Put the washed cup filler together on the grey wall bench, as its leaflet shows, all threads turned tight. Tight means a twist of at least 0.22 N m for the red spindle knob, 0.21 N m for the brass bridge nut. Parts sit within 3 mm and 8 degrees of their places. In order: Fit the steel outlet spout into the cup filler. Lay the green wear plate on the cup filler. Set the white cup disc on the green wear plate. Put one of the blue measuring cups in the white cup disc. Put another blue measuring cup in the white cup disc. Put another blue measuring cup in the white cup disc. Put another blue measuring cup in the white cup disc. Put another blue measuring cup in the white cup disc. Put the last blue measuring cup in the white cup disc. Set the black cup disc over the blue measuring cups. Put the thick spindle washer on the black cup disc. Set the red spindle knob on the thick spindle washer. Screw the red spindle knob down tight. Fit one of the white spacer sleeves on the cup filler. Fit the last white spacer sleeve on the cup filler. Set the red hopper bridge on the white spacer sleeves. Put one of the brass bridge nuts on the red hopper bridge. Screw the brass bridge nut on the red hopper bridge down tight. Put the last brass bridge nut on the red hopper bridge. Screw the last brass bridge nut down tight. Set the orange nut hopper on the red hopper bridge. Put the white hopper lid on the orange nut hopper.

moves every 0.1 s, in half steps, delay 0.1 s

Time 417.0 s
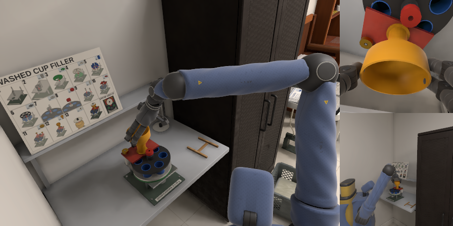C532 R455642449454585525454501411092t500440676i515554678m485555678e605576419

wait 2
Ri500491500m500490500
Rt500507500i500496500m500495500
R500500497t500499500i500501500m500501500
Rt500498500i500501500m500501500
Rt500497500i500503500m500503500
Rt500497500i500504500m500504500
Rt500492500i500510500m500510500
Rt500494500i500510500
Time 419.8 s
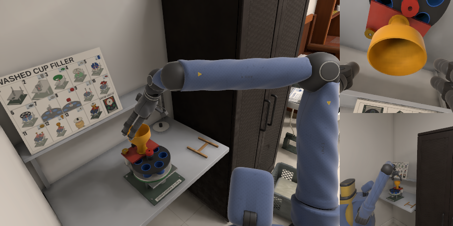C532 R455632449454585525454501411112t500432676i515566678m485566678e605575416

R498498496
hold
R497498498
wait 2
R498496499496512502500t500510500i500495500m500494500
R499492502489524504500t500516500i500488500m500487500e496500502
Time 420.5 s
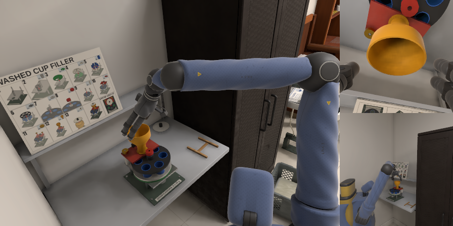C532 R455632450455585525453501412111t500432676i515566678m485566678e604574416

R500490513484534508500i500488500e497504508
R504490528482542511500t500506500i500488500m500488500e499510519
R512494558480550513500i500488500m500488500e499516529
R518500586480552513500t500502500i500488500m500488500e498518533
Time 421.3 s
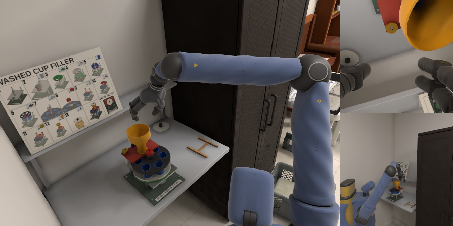C532 R462635478459586532413475458061t500454677i515538678m485537678e603581427

R520568590505514496500t500512500i500490500m500495500e494524538
R520574587506512495500t500512500i500495500m500495500e491526538
R517578585508512496500t500501500i500499500m500499500e489528539
R514578582508512496500t500504499i500495499m500493499e483528540
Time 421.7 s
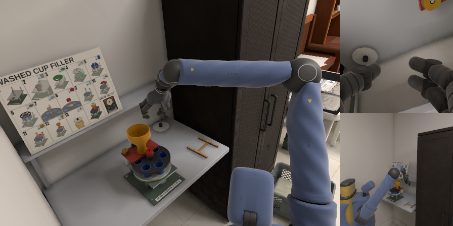C532 R467651498466586538408478467037t500468677i515527678m485528678e601587435

R511578583506512495500t500502500i500499500m500501500e475530541
R505576584506514495500t500507499i500496499m500497499e468534543
R502574584505518496500t500502500i500501500m500500501e462536541
R501572583503520500500t500502500i500498500m500498500e459538542
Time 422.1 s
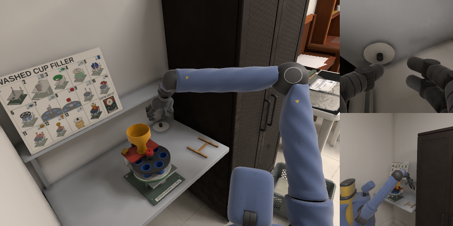C532 R470669518473585545404482476031t500472676i515525678m485526677e595593444

R497564575502522501500t500505499i500495499m500495499e456536539
R494556565502524501500t500501500i500499500m500499500
R492548551502526501500i500502501m500501501
R491542538502524501500
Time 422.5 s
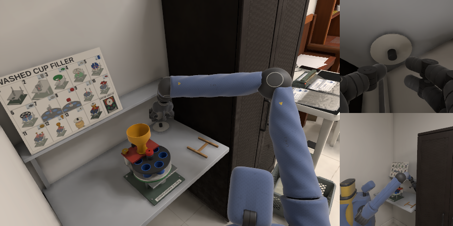C532 R470683534481585548402482494026t500474676i515522677m485523677e585601451

R492536524502518501500t500499501
R494528515502510501500i500501500m500501500
R495514506502504501500
hold
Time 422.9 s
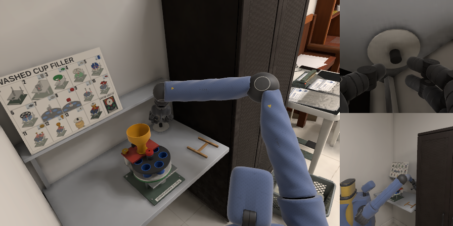C532 R469691540486585551402481505030t500473677i515525678m485525678e581605455

hold
R498498496
hold
R497504500
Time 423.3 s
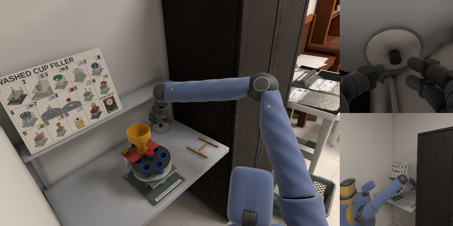C532 R469691540485585551402480505030t500473677i515525678m485525678e581605455

R496512505
R497522508e491512508
R496526509
R496522509
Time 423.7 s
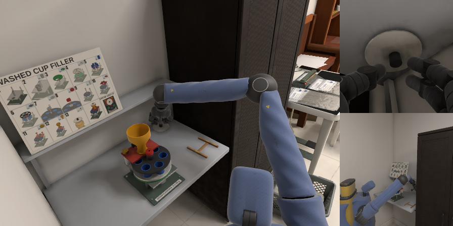C532 R468694541486585551402480505030t500473677i515525678m485525678e579607456

R497516508
R498508503
R497504500
hold
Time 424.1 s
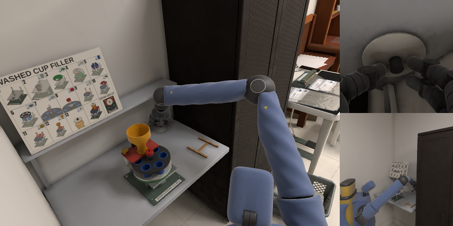C532 R468697543486585551402481505029t500474676i515525678m485525678e579608457

hold
R498502499
R498500499
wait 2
Rt500504501i500495500m500494500
Rt500504500
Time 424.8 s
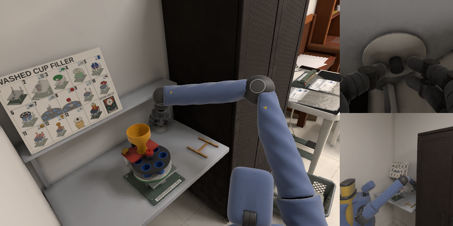C532 R468697543486585551402481505028t500474677i515525678m485525678e579608457

Rt500505500i500495500m500494500
Rt500505500i500495500m500494500
Rt500505500i500499500m500494500
Rt500505500m500494500
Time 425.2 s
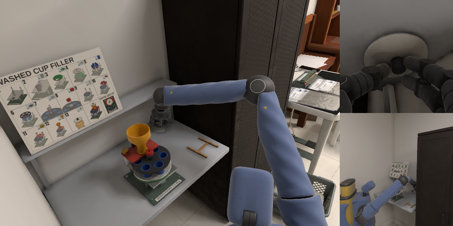C532 R468697543486585551402480505015t500481677i515520679m485517678e579608457

Rt500505500m500494499
Rt500499500m500494500
Rt500499500m500495500
R498498499m500495500
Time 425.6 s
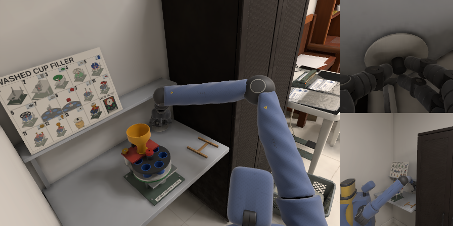C532 R468698543486585551402480505011t500482677i515521679m485510678e579608457

Rt500507498i500494498m500497498
Rt500513495i500490496m500494496
Rt500512496i500491497
Rt500511496i500490497m500495498
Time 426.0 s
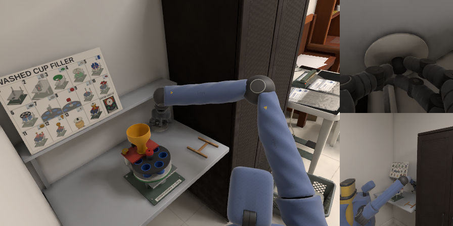C532 R468698543485585551402480505005t500486676i515520678m485506676e579608457

Ri500489496m500498499
Rt500510496i500487496m500499500
hold
R500490493
R504476481500498500500
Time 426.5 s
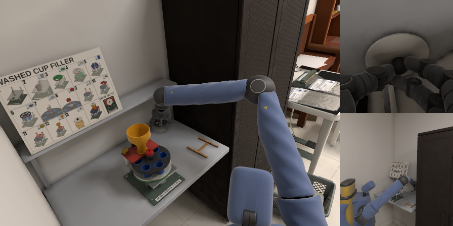C532 R468697543485585551402480505004t500486676i515521678m485504675e579608457

R509466462500494500500
R514466444498490499500e536474482
R519470424498486499500t500512494i500484494m500499500e548470479
R522476407498484499500t500514494i500483494m500498500e561472478
